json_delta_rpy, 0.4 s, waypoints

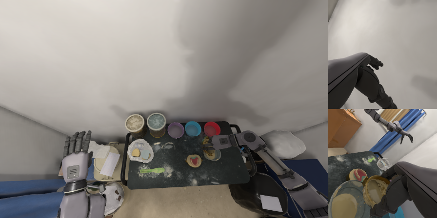R 342 -324 129, 19 28 -94, -3 96 28, 78, tips 15 -1 125, 25 95 127, 5 91 126, -12 43 55, -28 40 51. L 405 291 365, 86 16 -49, -51 20 -84, 96, tips 15 12 123, 26 -105 124, 5 -106 125, -16 -106 122, -40 -102 103. Base. Head -10 58. Camera 228 -12 852, 52 -9 -85, -17 -99 0

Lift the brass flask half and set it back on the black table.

{"right": {"position": {"x": 0.5, "y": -0.8, "z": 0.6}, "rotation": {"roll": -0.6, "pitch": 0.1, "yaw": 0.0}, "grip": 0.67, "thumb": {"thumb_x": 2.3, "thumb_y": 33.5, "thumb_z": -1.0}, "index": {"index_x": -0.9, "index_y": -10.3, "index_z": 0.9}, "middle": {"middle_x": 0.0, "middle_y": -16.5, "middle_z": -2.2}, "ring": {"ring_x": 0.1, "ring_y": 0.0, "ring_z": -0.1}, "little": {"little_x": 0.2, "little_y": 0.1, "little_z": -0.1}}, "left": {"position": {"x": 0.1, "y": -0.2, "z": 0.0}}, "base": {"forward": -0.3, "left": 0.2, "turn_left": 0.0}, "head": {"pan": 1.0, "tilt": 0.2}}
